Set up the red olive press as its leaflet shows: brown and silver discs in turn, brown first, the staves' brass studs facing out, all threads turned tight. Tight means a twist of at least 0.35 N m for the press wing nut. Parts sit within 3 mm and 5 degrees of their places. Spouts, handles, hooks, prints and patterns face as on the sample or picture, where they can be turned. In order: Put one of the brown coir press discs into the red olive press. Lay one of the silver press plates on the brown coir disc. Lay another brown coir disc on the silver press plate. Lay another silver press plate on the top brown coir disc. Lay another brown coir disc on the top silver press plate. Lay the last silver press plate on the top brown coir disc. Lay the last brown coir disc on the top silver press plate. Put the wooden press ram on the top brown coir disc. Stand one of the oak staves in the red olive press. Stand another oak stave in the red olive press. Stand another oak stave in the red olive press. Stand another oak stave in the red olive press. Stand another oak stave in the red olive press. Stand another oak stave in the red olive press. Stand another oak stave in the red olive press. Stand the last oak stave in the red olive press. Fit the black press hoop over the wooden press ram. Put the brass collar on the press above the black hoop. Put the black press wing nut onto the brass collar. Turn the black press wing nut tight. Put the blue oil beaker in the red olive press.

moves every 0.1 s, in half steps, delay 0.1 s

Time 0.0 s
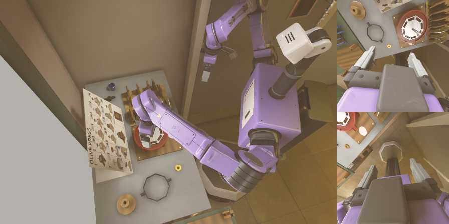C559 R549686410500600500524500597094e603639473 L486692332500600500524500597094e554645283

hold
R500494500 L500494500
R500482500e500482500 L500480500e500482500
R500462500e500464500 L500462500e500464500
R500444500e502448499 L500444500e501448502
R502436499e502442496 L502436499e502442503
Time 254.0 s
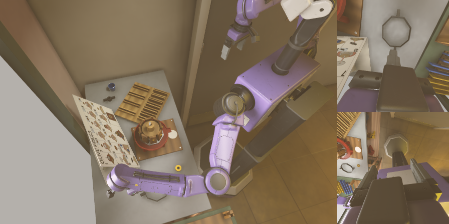C559 R576669424500600500580500560094e652611460 L474743295523597509537499407001e545693287

L492580477488488526500
L491596475487488532500e552582522
L491600478486488530500e549554514
L493584481489492524500e538524504
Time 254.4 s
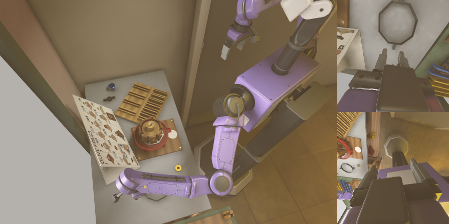C559 R576669424500600500580500560094e652611460 L473756291509600504543500410033e551704289

L495562489e522502498
L498534494497498507500e512496497
hold
hold
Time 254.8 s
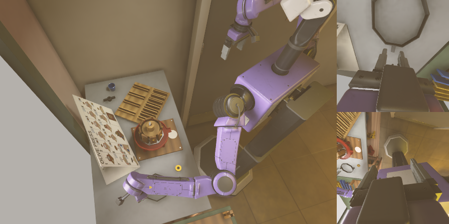C559 R576669424500600500580500560094e652611460 L472766289500600500545500411033e555707290

hold
L500514500501500502500e501494497
L500528500e498486494
L500538500e495478492
L500538500e492476491
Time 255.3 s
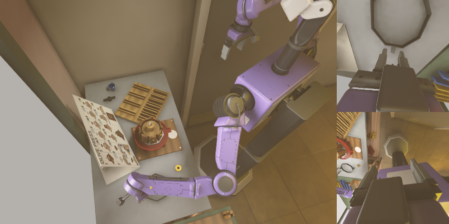C559 R576669424500600500580500560094e652611460 L472769289500600500545500411033e555706289

L500526500e496482493
L502514499
hold
L500500500500498500467
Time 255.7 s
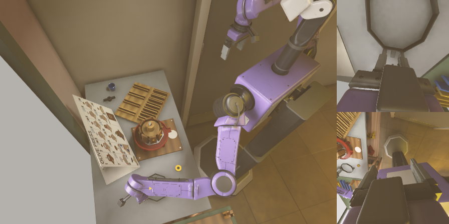C559 R576670424500600500580500560094e652611460 L472774289500600500545500411033e554703288

hold
hold
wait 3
L502490499
L502482499e500480493
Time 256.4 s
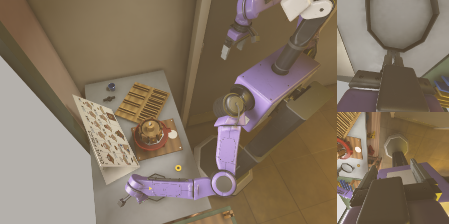C559 R576669424500600500580500560094e652611460 L472774289500600500546500411010e554703288

L500472500e500468488
L501468502e497464488
L500466500e497462488
L501470502e501466490
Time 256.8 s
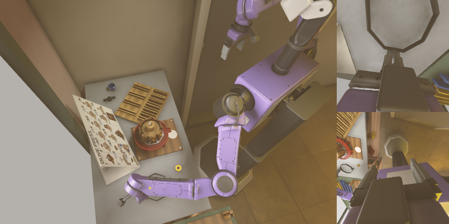C559 R576670424500600500580500560094e652611460 L472770289499600500546500411010e554699287

L500480500e498476494
hold
L500496500
hold
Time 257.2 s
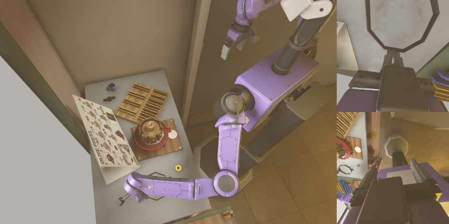C559 R576669424500600500580500560094e652611460 L472766289500600500546500411010e554694285

hold
L500482500e497478495
L498460501e496456490
L491426508500494500500
L481400519500486500500
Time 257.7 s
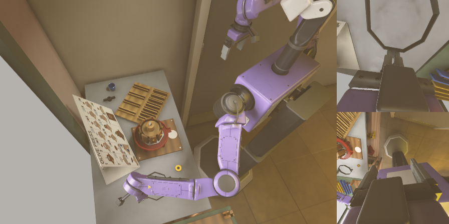C559 R576669424500600500580500560094e652611460 L472764289499600500546500411010e554692285

L465390534502474499500
L452392547502466499500
L443408555502458499500e442450509
L443420560500456500500e439462512
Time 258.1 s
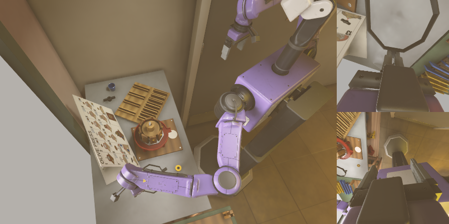C559 R576669424500600500580500560094e652611460 L467747293499600500557501418010e550681284

L453432560500454500500
L466436562500454500500
L485442562500454500500
L500444564500454500500
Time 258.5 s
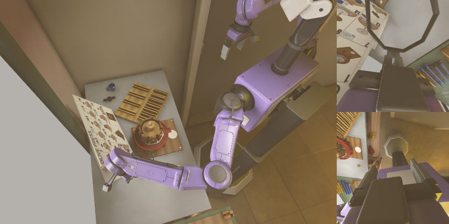C559 R576669424500600500580500560094e652611460 L458734303499600500576501435010e541674286

L516448566502454499500
L528448567502454499500e507472500
L540450567502454499500e513474499
L550452568502452499500
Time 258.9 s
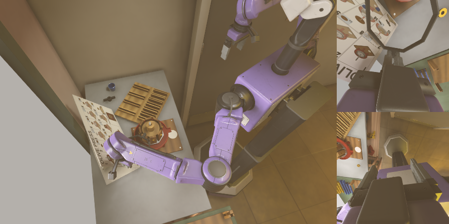C559 R576669424500600500580500560094e652611460 L460725314499600500591501458010e539668287

L559456567501452497500
L567458569501452497500
L573464570501454497500
L573472570502454499500
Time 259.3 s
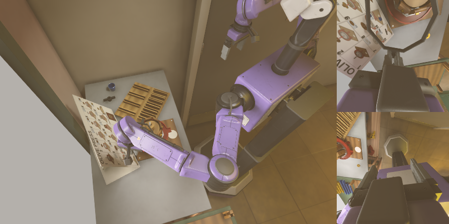C559 R576669424500600500580500560094e652611460 L468718325499600500599500485010e543662287

L574492569502454499500
L572514568502454499500
L562552558502462499500
L547580544502470499500
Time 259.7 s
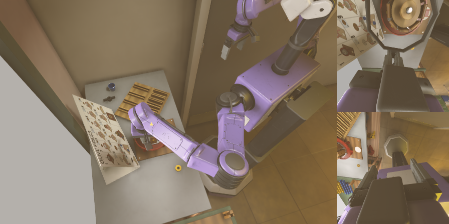C559 R576669424500600500580500560094e652611460 L481715337500600500599500512010e548655287

L529586527502482499500
L513570513
L505542504
hold
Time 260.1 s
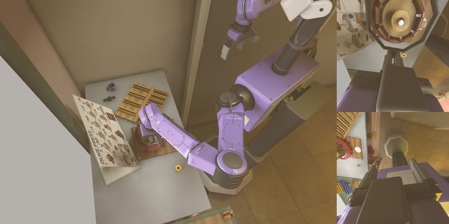C559 R576669424500600500580500560094e652611460 L487728343500600500597500526010e547656287

hold
hold
hold
hold
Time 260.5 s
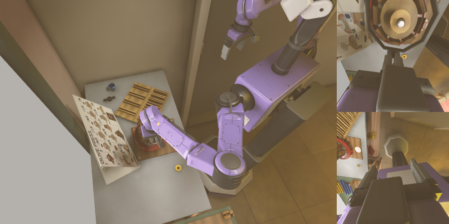C559 R576669424500600500580500560094e652611460 L487731343500600500597500525010e547657287

L500508500
L500516500500498500500
L500524500
L500526500
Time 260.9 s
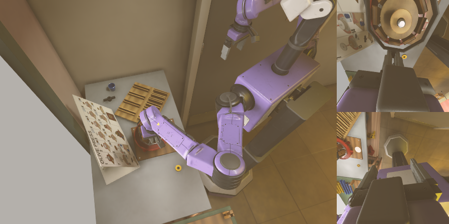C559 R576669424500600500580500560094e652611460 L487732343500600500597500526010e546657287

L500526500
L500526500
L501524502
L501522502
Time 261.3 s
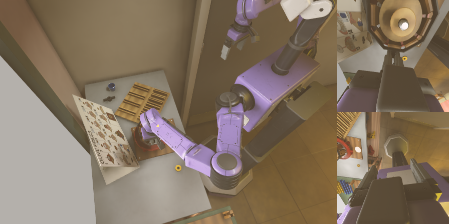C559 R576669424500600500580500560094e652611460 L487736343500600500596500526010e545658287

L501514502
hold
hold
hold
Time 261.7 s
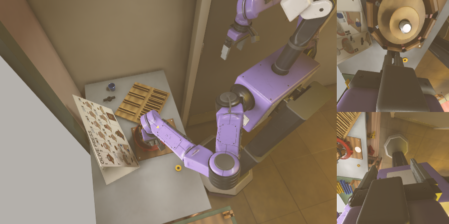C559 R576669424500600500580500560094e652611460 L487739343500600500596500526010e544659287

L500500500
L500500500498500501515
hold
hold
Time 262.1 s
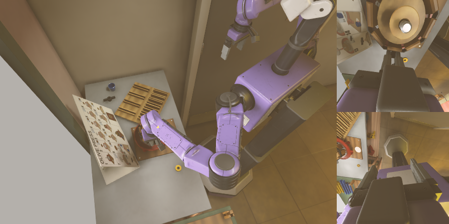C559 R576669424500600500580500560094e652611460 L487739343500600500596500526025e544658287

hold
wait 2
L500486500
L500466500
L500434500
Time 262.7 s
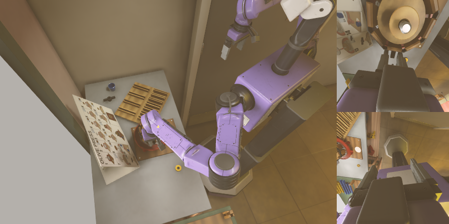C559 R576669424500600500580500560094e652611460 L487739343500600499596501526025e544658287

L500406500
L500388500
L502388499502500499500
L502408499
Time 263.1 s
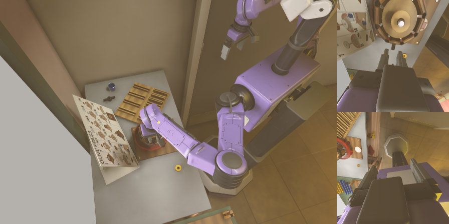C559 R576669424500600500580500560094e652611460 L487726343499600499596501526025e548655287

L502436499
L500464500
hold
hold
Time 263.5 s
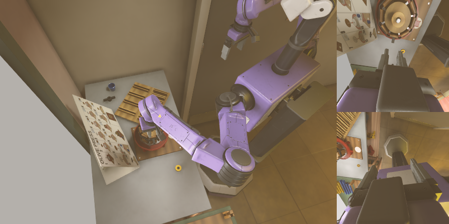C559 R576669424500600500580500560094e652611460 L487713343500600500596500526025e551651288

hold
hold
B498500505
B492500519
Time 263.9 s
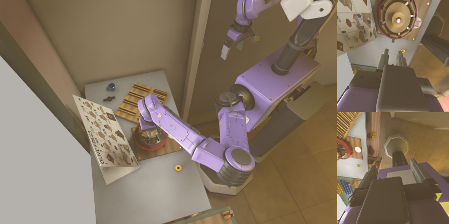C559 R576669424500600500580500560094e652611460 L487712343500600500596500526025e550651288

L501500497 B484499538
B479499552
L504498488 B480499551
B486499535
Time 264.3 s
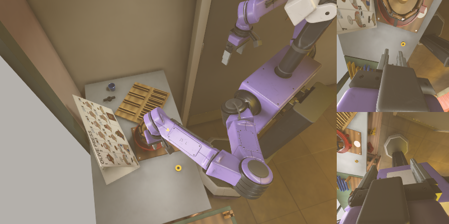C559 R576670415500600500574500568094e649611458 L495712325500600500594500535025e561651279

L499500503 B495500518
B501500510
L494502513 B504500513
B506500524
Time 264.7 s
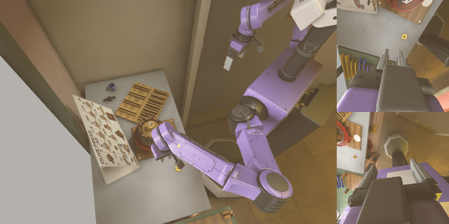C559 R575669410500600500569500572094e645611457 L500712316500600500591500541025e571651272

B507500535
B509500546
L502500496 B510500554
B512500562
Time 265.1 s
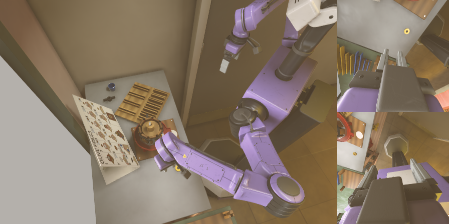C559 R568669405500600500560500580094e630611461 L505712301500600500585500552025e582651268

B513501568
R499500498 B514501574
B515501579
B515501582
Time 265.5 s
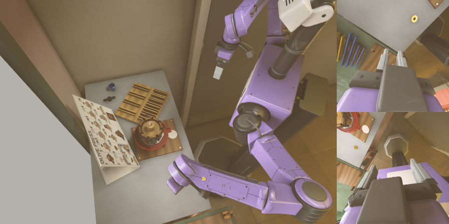C559 R559670397500600500545500590094e614611463 L516712284500600500575500567025e595651264

L501500497 B516501585
B516501587
R499500503 B517501587
B516501587
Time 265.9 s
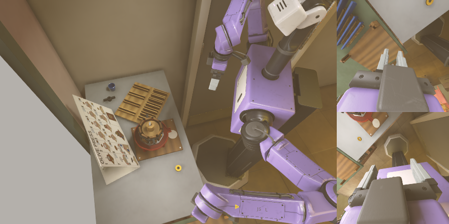C559 R550669383500600500522500598094e588611460 L535712264500600500556500583025e616651264

B516501584
B515501581
B515501576
B513501571
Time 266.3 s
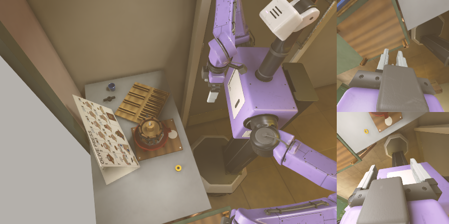C559 R544669369500600500498500600094e563611452 L558712249500600500536500593025e637651268

B512501564
B510501557
B509501549
L498498501 B508501540
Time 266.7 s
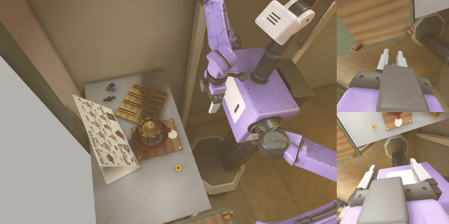C559 R542669357500600500481500598094e545611442 L577712241500600500519500598025e652651274

B506500530
R499500503 B504500520
L497500502 B501500510
hold
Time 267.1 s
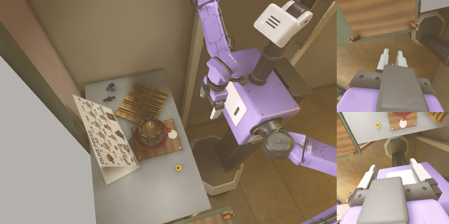C559 R542670352500600500473500596094e537611436 L585712239500600500511500599025e659651278

hold
hold
R498500501
hold
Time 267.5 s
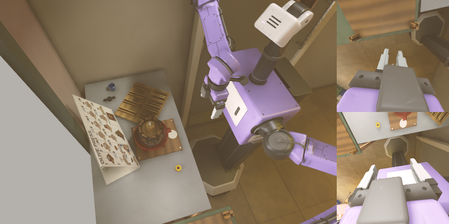C559 R542669352500600500473500596094e537611436 L585712239500600500511500599025e659651279

hold
hold
L486506511500504500500
L470516524500506500500
L445528544500512500500
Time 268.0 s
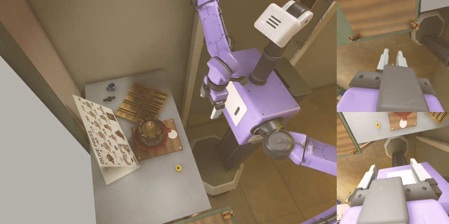C559 R542669352500600500473500596094e537611436 L584713240500600500512500599025e659651277

L426538559500516500500
L413546572500520500500
L405550579500522500500
L405552582501522502500
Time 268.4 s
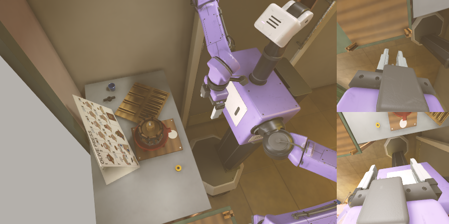C559 R542669352500600500473500596094e537611436 L574718248500600500519500598025e654652271

L403554583501522502500
L404554584501522502500
L406554588500524500532
L409554588500524500500
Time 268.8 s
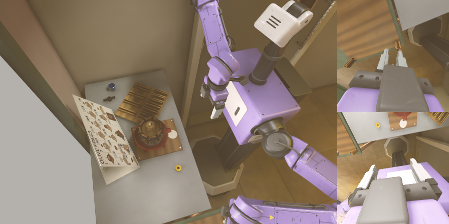C559 R542669352500600500473500596094e537611436 L558727262500600500532500595025e640657256

L410556590499522503500
L414556592499522503500
L418556595499522503500
L423558599501524502500
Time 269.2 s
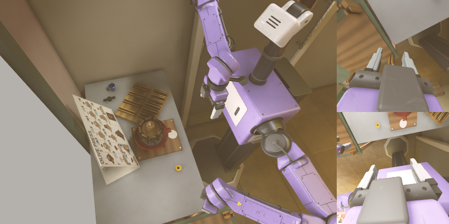C559 R542669352500600500473500596094e537611436 L543737277500600500544500590057e620672245

L427558601501524502500
L434560606500524500500
L441560608498522501500
L446562610498522501500
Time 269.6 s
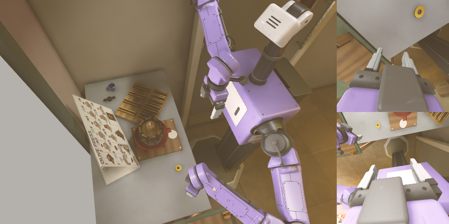C559 R542669352500600500473500596094e537611436 L531747294500600500556500583057e598690244

L451564609499522503500
L455566604501522502500e408572556
L461566596501520502500e423566558
L470560569500514500500e450556548
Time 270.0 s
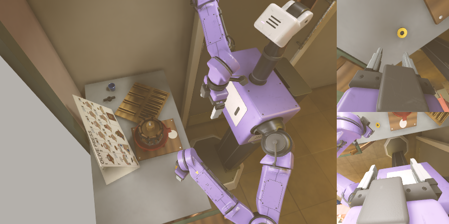C559 R542669352500600500473500596094e537611436 L522757312500600500566500575057e579703251

L482548540
L494530516
hold
hold
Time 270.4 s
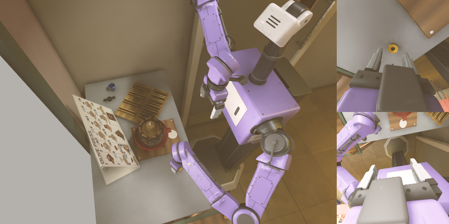C559 R542669352500600500473500596094e537611436 L518766322500600500571500571057e573711258

hold
hold
L499514498
L499530498
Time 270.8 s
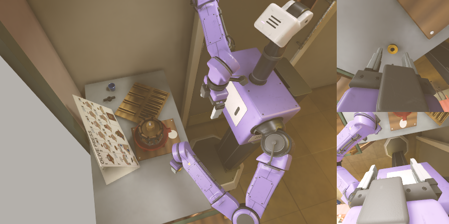C559 R542669352500600500473500596094e537611436 L518766322500600500571500571057e573711258

L500540500
L500540500
L500528500e507516507
hold
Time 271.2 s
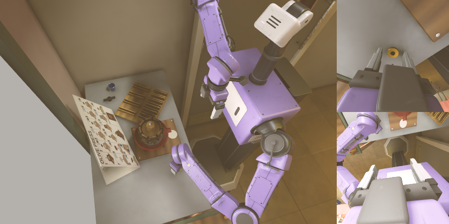C559 R542669352500600500473500596094e537611436 L518773321500600500571500571057e573712259

hold
L500500500500500500460
L501498502500500500460
L501500502500500500460
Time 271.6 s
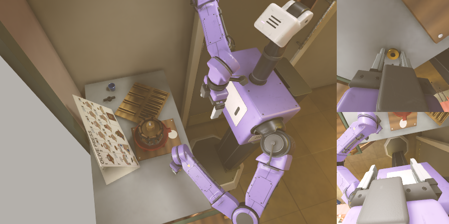C559 R542669352500600500473500596094e537611436 L518774321500600500571500571030e574714259

L498498501500500500490
L498500501500500500490
L500498500500500500490
L500500500
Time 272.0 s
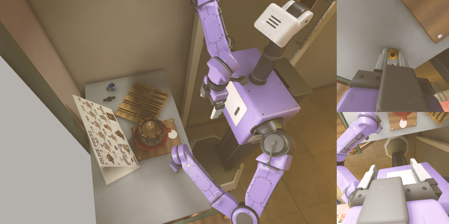C559 R542669352500600500473500596094e537611436 L518774322500600500571500571030e574714259

hold
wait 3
L500480500
L499458503
L495420508e480470491
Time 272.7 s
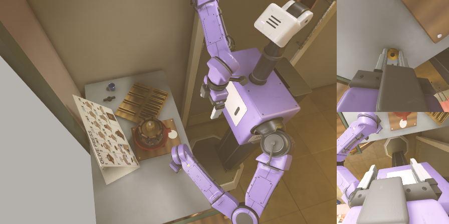C559 R542669352500600500473500596094e537611436 L518772321500600500571500571030e574714259

L492392517e465460494
L483374532e446452504
L476372548e427446515
L468380565e412442532
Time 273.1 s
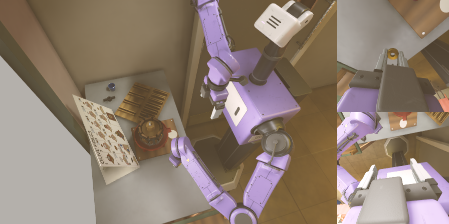C559 R542669352500600500473500596094e537611436 L516755325500600500571500571030e569708258

L459390578e404440547
L452400589e401438560
L447408595e406442572
L444414599e412442582
